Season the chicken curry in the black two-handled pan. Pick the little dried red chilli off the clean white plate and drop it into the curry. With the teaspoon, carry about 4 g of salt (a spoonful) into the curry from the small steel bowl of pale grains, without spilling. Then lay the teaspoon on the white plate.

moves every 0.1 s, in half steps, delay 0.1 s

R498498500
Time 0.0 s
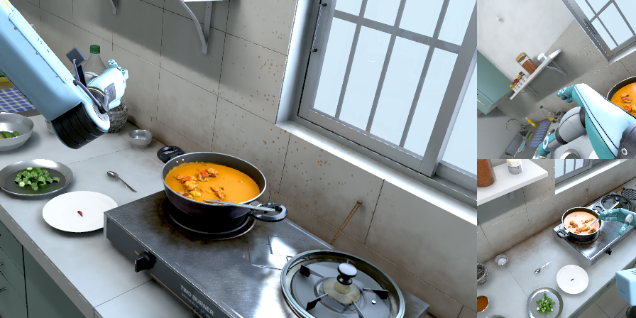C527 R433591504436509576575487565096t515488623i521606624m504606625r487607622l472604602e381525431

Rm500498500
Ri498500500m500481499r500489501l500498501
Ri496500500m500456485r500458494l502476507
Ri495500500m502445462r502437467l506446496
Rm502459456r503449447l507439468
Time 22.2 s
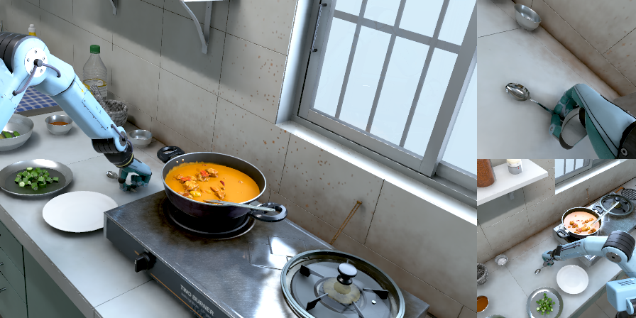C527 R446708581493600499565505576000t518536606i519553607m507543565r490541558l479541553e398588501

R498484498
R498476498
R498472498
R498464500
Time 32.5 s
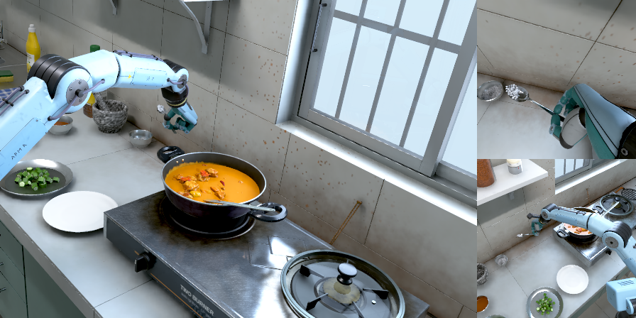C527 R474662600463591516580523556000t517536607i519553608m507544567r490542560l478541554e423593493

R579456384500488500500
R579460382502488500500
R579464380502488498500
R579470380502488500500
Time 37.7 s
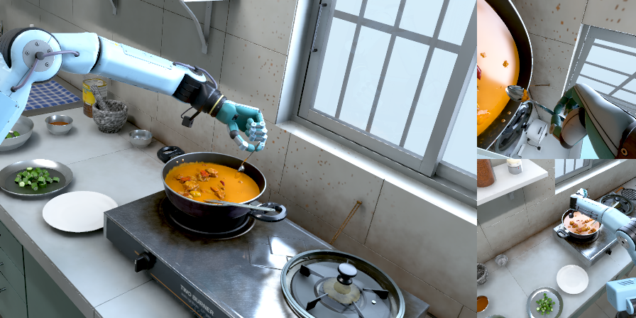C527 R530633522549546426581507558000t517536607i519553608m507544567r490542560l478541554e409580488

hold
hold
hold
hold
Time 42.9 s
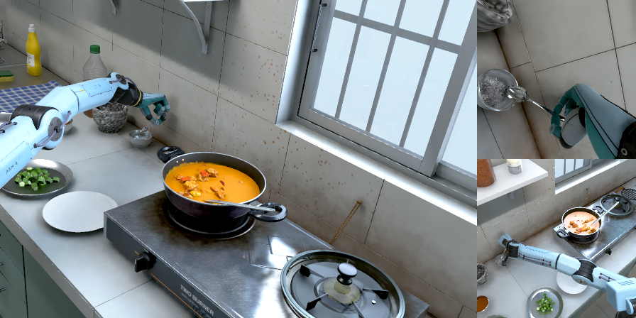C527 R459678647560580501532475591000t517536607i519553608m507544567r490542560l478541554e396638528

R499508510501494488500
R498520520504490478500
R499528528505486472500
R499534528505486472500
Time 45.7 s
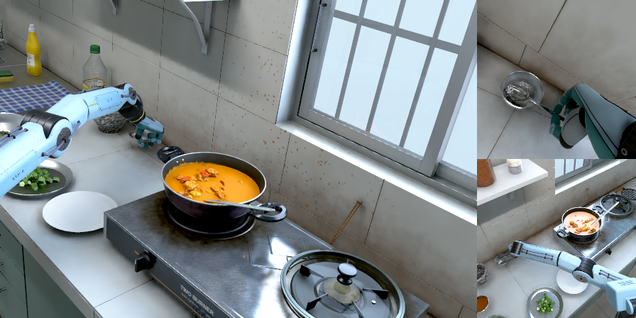C527 R449699638495600504583502556000t517536607i519553608m507544567r490542560l478541554e402641527

R489508491512522541500
R494502497516520542500
R498494500518518538500
R502490502517516532500
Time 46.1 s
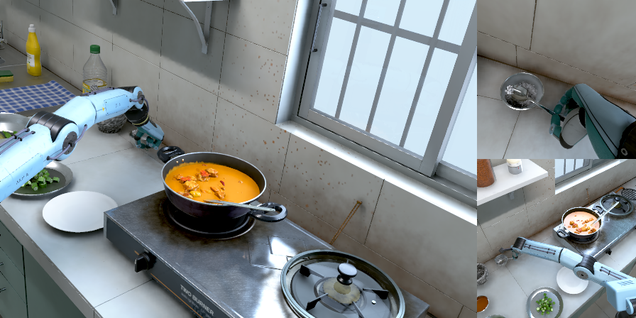C527 R447700638474596513586517547000t517536607i519553608m507544567r490542560l478541554e407641525

R500490502514512524500
R500492502508506515500
hold
hold
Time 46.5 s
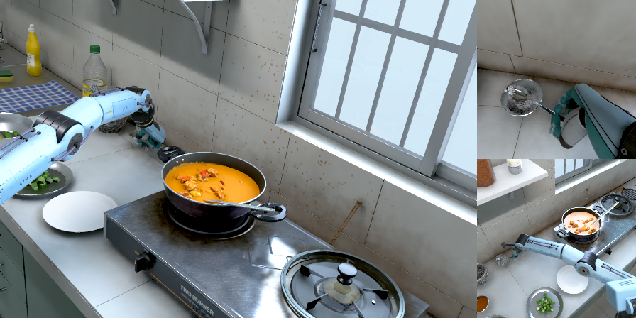C527 R446699639465592519587524544000t517536607i519553608m507544567r490542560l478541554e410640524

hold
hold
hold
hold
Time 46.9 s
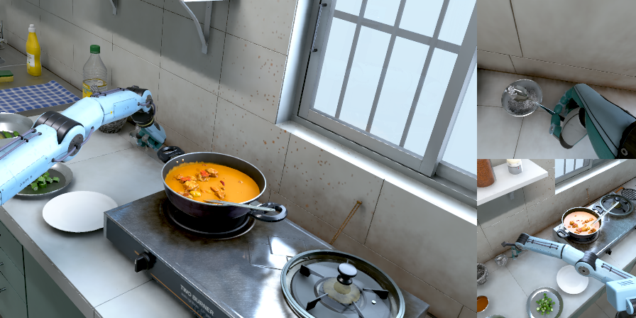C527 R446699639465591519586524544000t517536607i519553608m507544567r490542560l478541554e410640524

hold
R503490494
R507480489
R514462477500498500500
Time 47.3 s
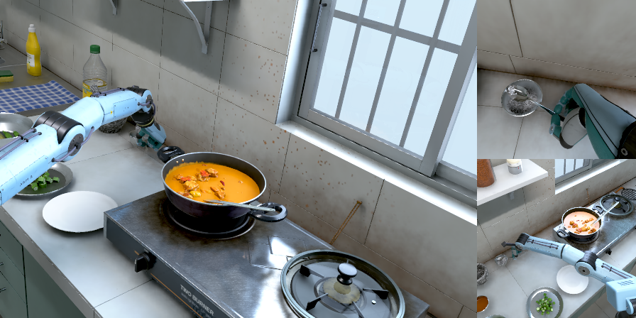C527 R447698639465591520586524544000t517536607i519553608m507544567r490542560l478541554e410639523

R522444466500496500500
R533424453500494500500e533406455
R541410440502492500500e542392444
R550402427502490500500
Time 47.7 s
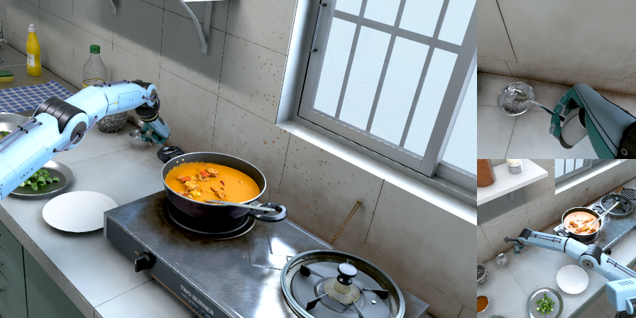C527 R452689632464591519585524547000t517536607i519553608m507544567r490542560l478541554e414626518

R555400417502488500500
R560404408500488500500
R565408402500488500500
R569416399500490500500
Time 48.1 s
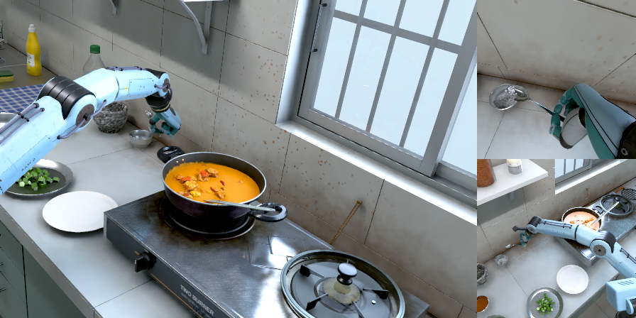C527 R461674619463591517582523552000t517536607i519553608m507544567r490542560l478541554e422609506

R571422395500490500500
R572430391500490500500
R574436387500488500500
R576444385502488500500
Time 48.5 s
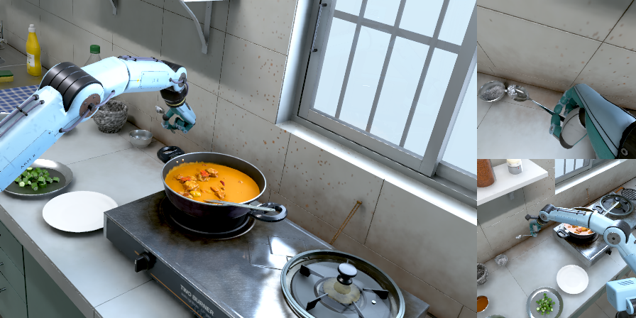C527 R474662601462591515579523557000t517536607i519553608m507544567r490542560l478541554e429598492

R577450383502488500500
R577456381502488500500
R577460381500488500500
R579466380500490500500
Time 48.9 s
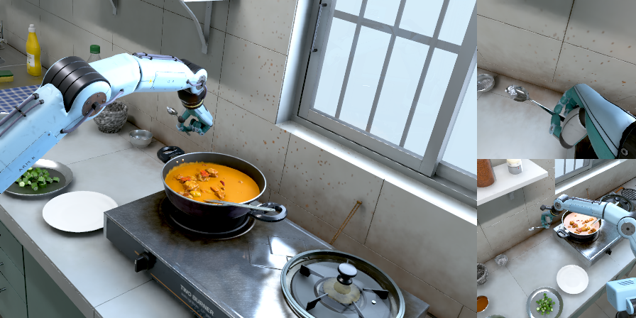C527 R485656585461591514575523562000t517536607i519553608m507544567r490542560l478541554e435591478

R579470380500490500500
R581474378500490500500
R581478378502488500500
R581484378502488498500
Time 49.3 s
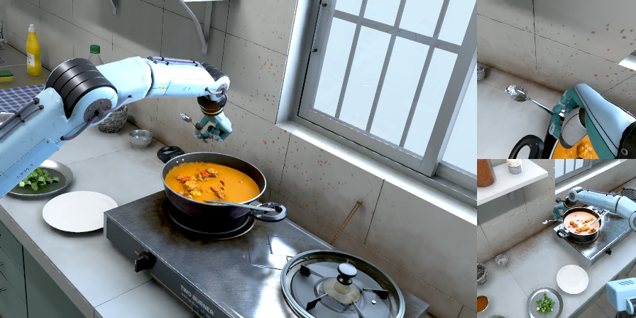C527 R498652566461591512572522566000t517536607i519553608m507544567r490542560l478541554e441588465

R581488378502488500500
R581492378500488500500
R581494380500490500500e544520426
R579496382498490498500e539520432
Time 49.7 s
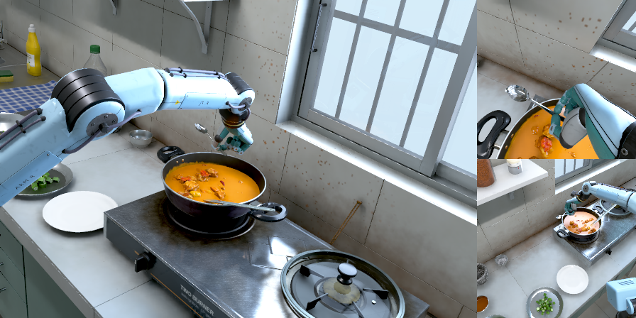C527 R512651547461591510568522570000t517536607i519553608m507544567r490542560l478541554e448589454

R576498385496490496500
R574496393493492491500
R569494403487492487500
R563486416480494480500
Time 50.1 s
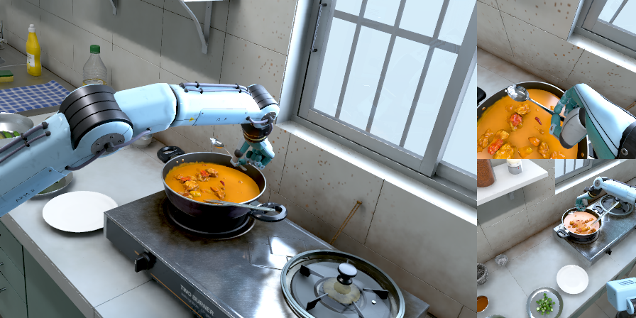C527 R524651530464593505565521573000t517536607i519553608m507544567r490542560l478541554e452592446

R558482428475496473500
R551476439469498469500
R546474448466500464500
R536472460464500462500
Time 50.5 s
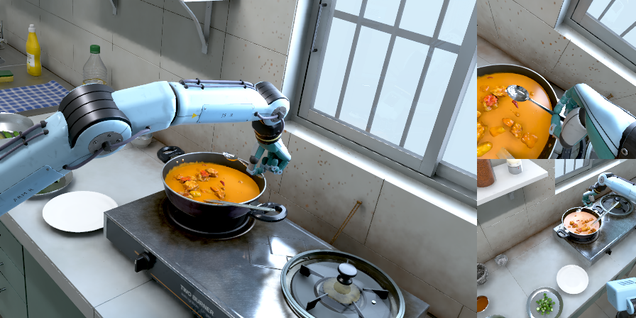C527 R534648519478597491567522571000t517536607i519553608m507544567r490542560l478541554e451590447

R527474469464500462500
R516476482464500462500
R507476491464500462500
R496478500464500462500
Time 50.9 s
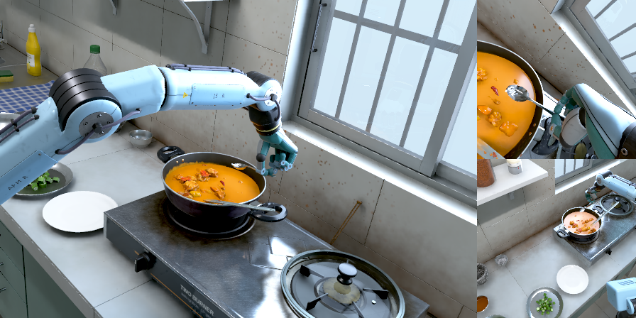C527 R538645514498596472572521566000t517536607i519553608m507544567r490542560l478541554e445585452

R491478505464500462500
R487480511464500462500
R482480514464500462500
R480478516464498460500
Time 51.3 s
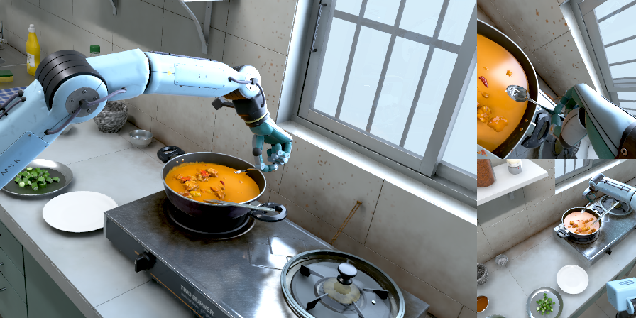C527 R538642515517587454576518563000t517536607i519553608m507544567r490542560l478541554e436581460

R476476520464498460500
R473474523464500462500
R469474527464500462500
R469476527464500462500
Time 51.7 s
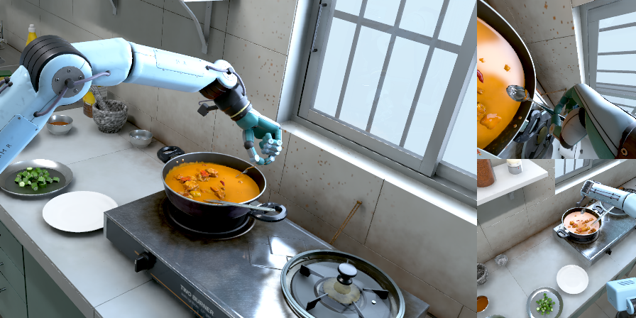C527 R535638517534571439579514560000t517536607i519553608m507544567r490542560l478541554e427578468

R469476527466500464500
R471478525469500469500
R476480522475500473500
R480484516482500480500
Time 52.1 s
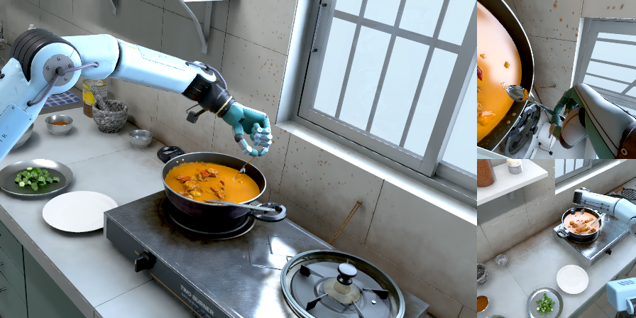C527 R531635521545553428581510558000t517536607i519553608m507544567r490542560l478541554e420578476

R487488509488500485500
R491492505491500491500
hold
hold
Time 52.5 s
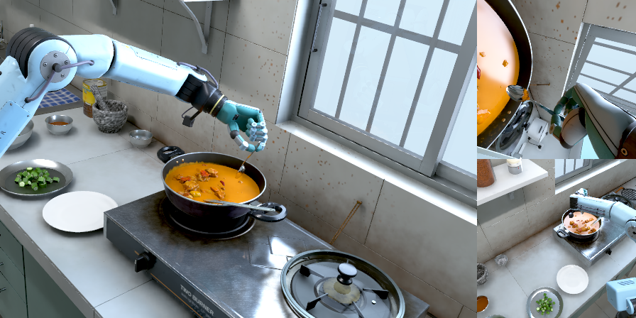C527 R530633522548545425582508557000t517536607i519553608m507544567r490542560l478541554e418578479

hold
hold
hold
hold
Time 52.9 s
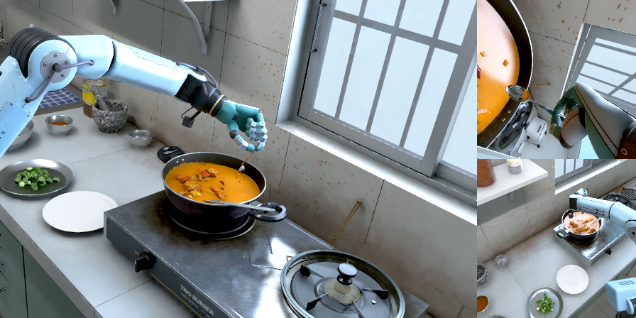C527 R530633522548545425582508557000t517536607i519553608m507544567r490542560l478541554e418578479

hold
hold
hold
hold
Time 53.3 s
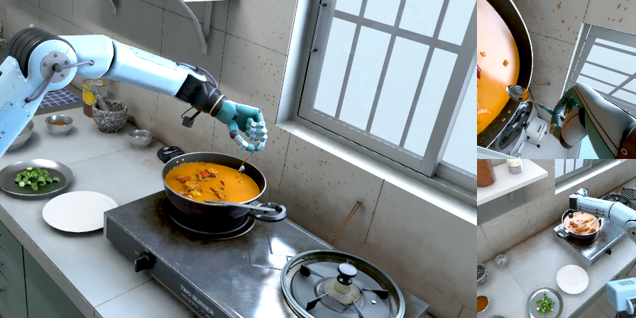C527 R530633522548545425582508557000t517536607i519553608m507544567r490542560l478541554e418578479

hold
hold
hold
hold
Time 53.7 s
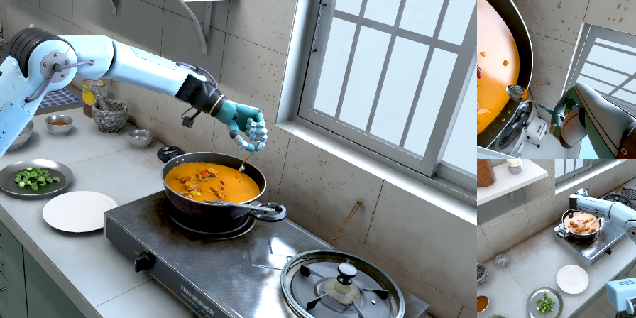C527 R530633522548545425582508557000t517536607i519553608m507544567r490542560l478541554e418578479

hold
hold
hold
hold
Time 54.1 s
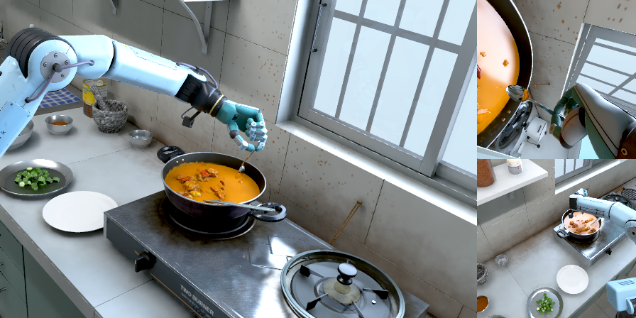C527 R530633522548545425582508557000t517536607i519553608m507544567r490542560l478541554e418578479

hold
hold
hold
R484492498504498502500
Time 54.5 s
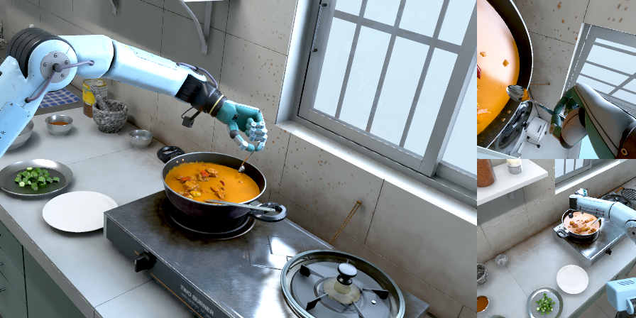C527 R530633522548545425582508557000t517536607i519553608m507544567r490542560l478541554e418578479

R466488498509496509500
R432482499516492516500
R400480499522488524500
R369484500527486531500
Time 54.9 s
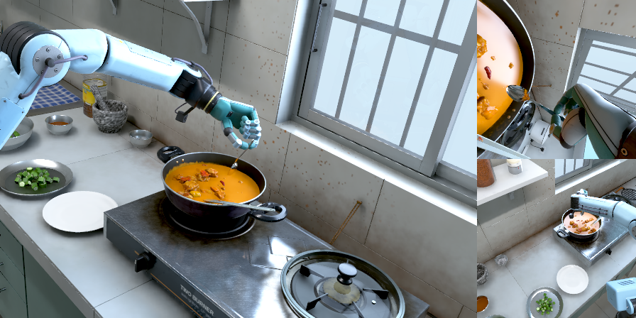C527 R522632522547553430579510561000t517536607i519553608m507544567r490542560l478541554e414573473

R351492502532484536500
R341508503534484538500
R339522505534484540500
R338538509532484540500
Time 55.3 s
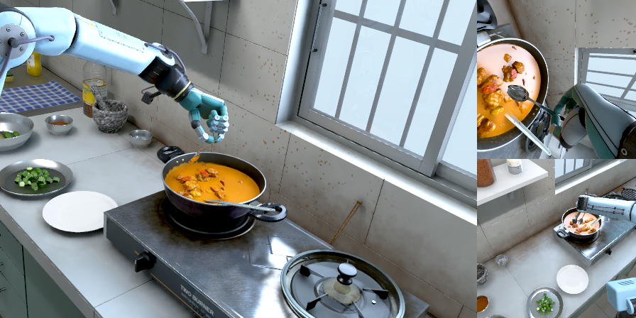C527 R498633523541572445571513569000t517536607i519553608m507544567r490542560l478541554e402562460

R342550512532484538500
R348564512532484538500
R354574513530484535500
R362586516530484535500
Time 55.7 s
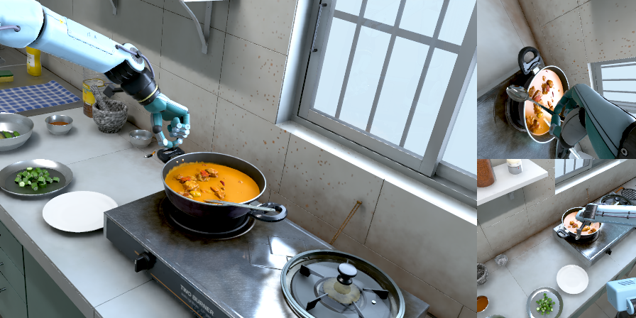C527 R474643526530587461561514578000t517536607i519553608m507544567r490542560l478541554e393557450

R368596516529486533500
R374606517529486533500
R382612516527488533500
R390620517527486531500
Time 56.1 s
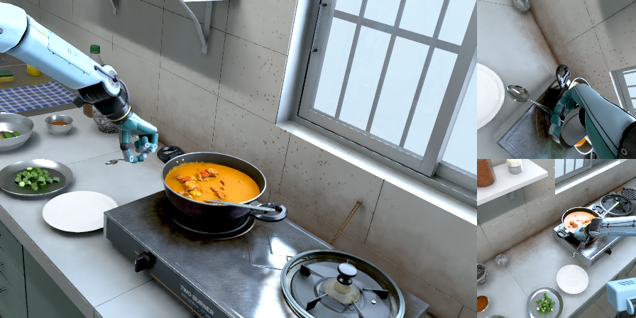C527 R453659529516596477552512584000t517536607i519553608m507544567r490542560l478541554e390555447

R398628517527488531500
R408636518527488529500
R416640515525488529500
R430636513522490524500
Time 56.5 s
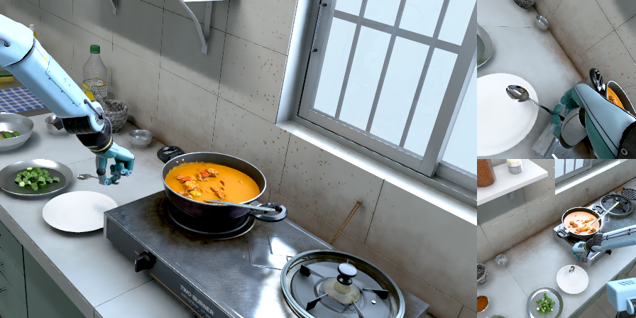C527 R438680532502600491545507589000t517536607i519553608m507544567r490542560l478541554e396558453

R445628510518490522500
R461610508512494515500
R477590504509496509500
R486564503
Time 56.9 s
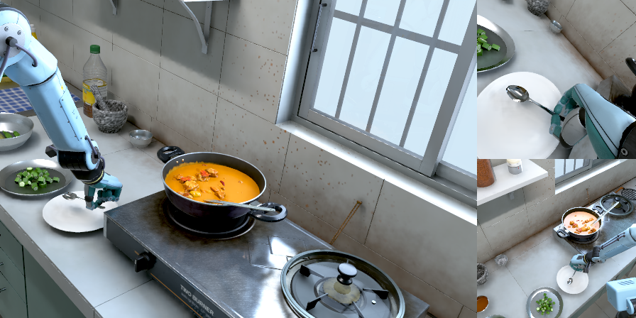C527 R430699534492600498541505591000t517536607i519553608m507544567r490542560l478541554e405564464

R494544499
R496526500
R498514500
hold
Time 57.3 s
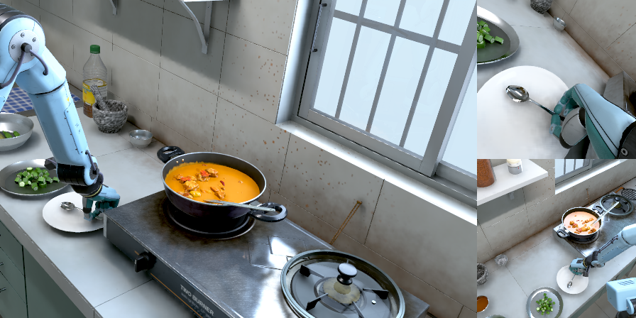C527 R430704534492600500540504591000t517536607i519553608m507544567r490542560l478541554e407567469

hold
hold
hold
hold
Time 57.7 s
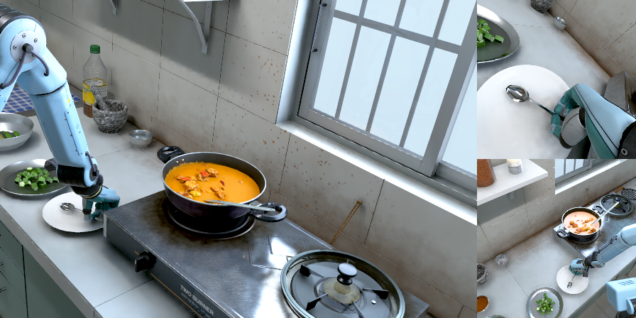C527 R430705534492600500540504591000t517536607i519553608m507544567r490542560l478541554e407568470

hold
Rt501504498
Rt500501499i500499499
Rt500499500i500501500
hold
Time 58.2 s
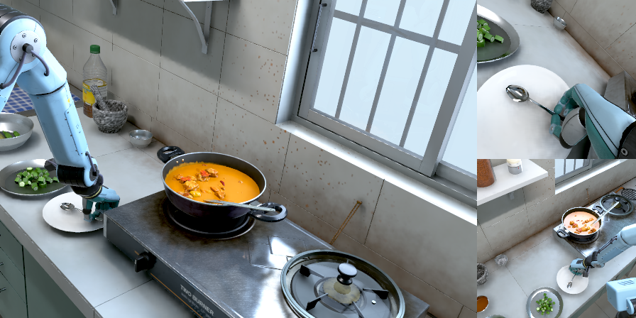C527 R430705534492600500540504591000t517536607i519553608m507544567r490542560l478541554e407568470

Rt500499500i500501500
Rt500499500i500501500
Rt500497500i500503500
Rt500494500i499507500m500500501r500500501l500500501
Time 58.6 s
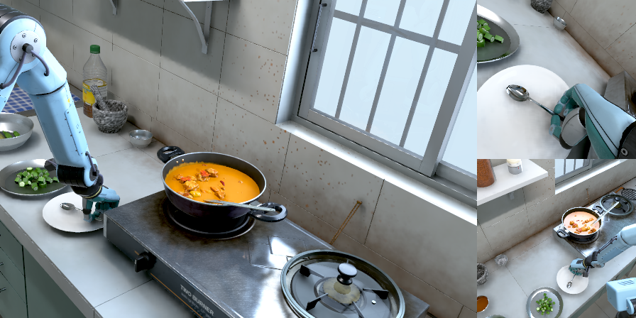C527 R430705534492600500540504591000t517535607i519554608m507544567r490542560l478541554e407568470

Rt500491500i499511500m500500502r500500502l501499503
Rt499490500i498512500m500499505r500500503l501498503
Rt499490500i498512500m499499505r500500503l501499504
Rm499500504l500499502
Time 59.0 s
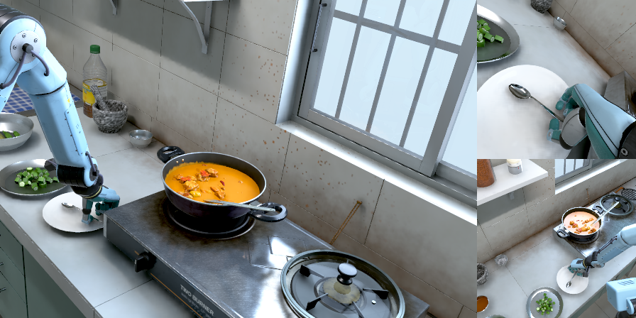C527 R430705534492600500540504591016t517525607i517567608m507544571r490541562l479539557e407568470

Rt500498500m500500502r500500502l500500502
hold
Rm500500501
R498492498r500499501
R500484500
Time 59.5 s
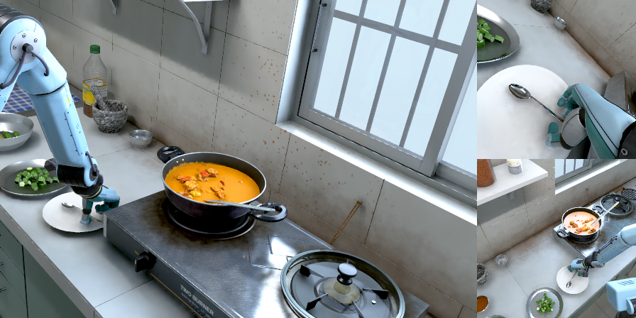C527 R430705534492600500540504591022t517521607i516573608m506543574r490541565l478539559e407568469

R502464504r500499501
R505440511
R513410526
R522386541
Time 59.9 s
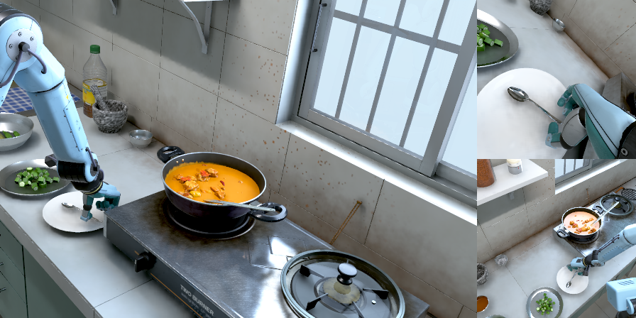C527 R430699535492600500540504591022t517521607i516573608m506544574r490540566l479539559e406564463

R529372553
R532368558
R529384549
R522412539
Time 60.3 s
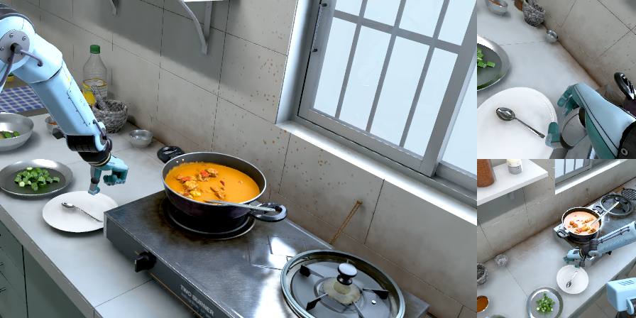C527 R435680543492600499540504591022t517521607i516573608m506544574r490540566l479539559e409562451

R514444524
hold
hold
hold
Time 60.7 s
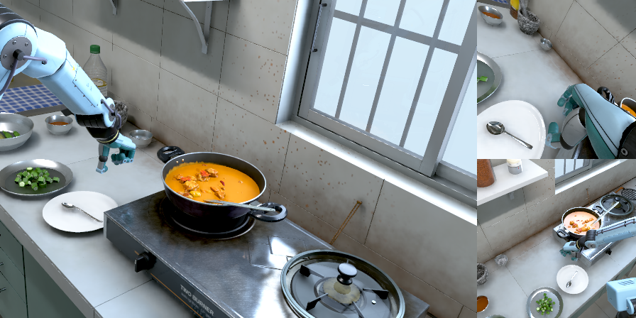C527 R437671547492600499540504591022t517521607i516573608m506544574r490540566l479539559e411562448

hold
hold
hold
hold
R496500502
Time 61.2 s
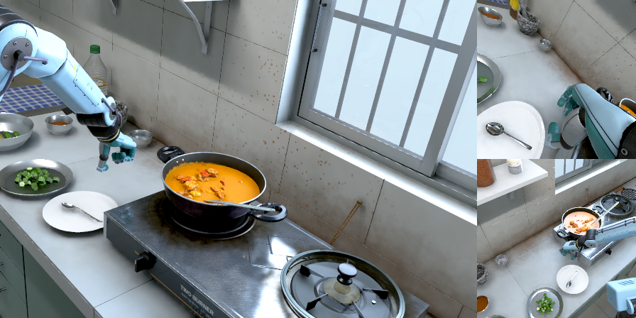C527 R437671547492600500540504591022t517521607i516573608m506544574r490540566l479539559e411562448

hold
hold
hold
hold
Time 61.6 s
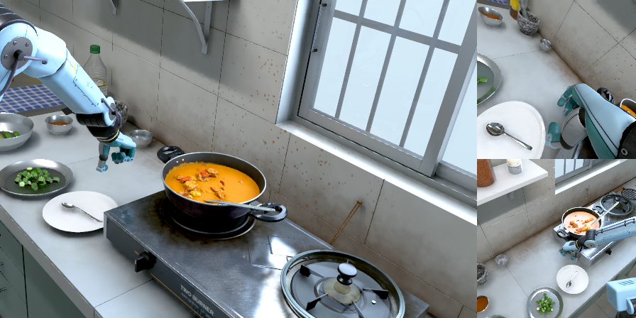C527 R437671548492600500540504591022t517521607i516573608m506544574r490540566l479539559e411562448

hold
hold
hold
hold
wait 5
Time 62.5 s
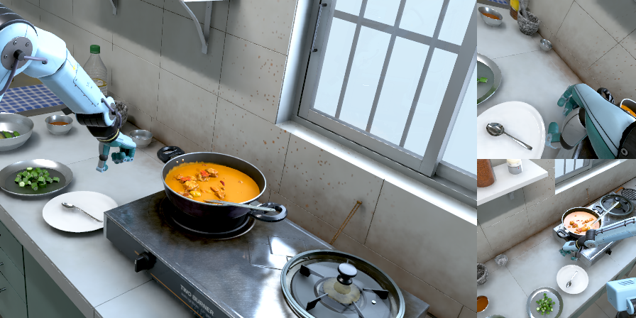C527 R437671548492600500540504592022t517521607i516573608m506544574r490540566l479539559e411562448

hold
hold
hold
hold
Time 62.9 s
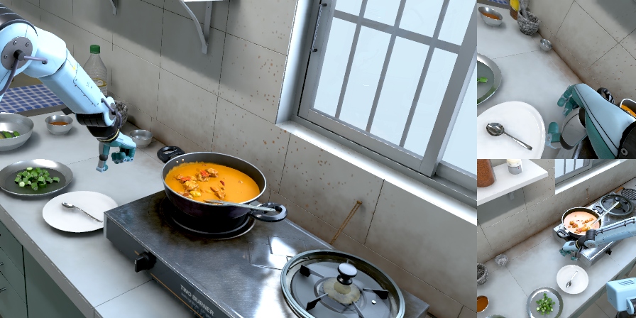C527 R437671548492600500540504592022t517521607i516573608m506544574r490540566l479539559e411562448

done
